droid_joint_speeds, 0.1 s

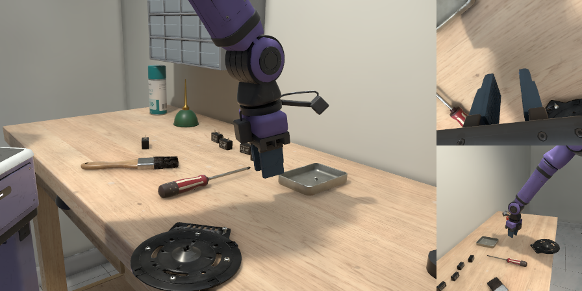R joints -13 44 15 100 -21 27 17, 838 197 86, 16 8 -98, 40 -92 -1, 26. Camera 836 -495 331, -12 95 -29, 99 13 1

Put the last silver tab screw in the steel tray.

[0.23, -0.17, 0.01, 0.38, 0.09, 0.04, -0.10, 0.72]
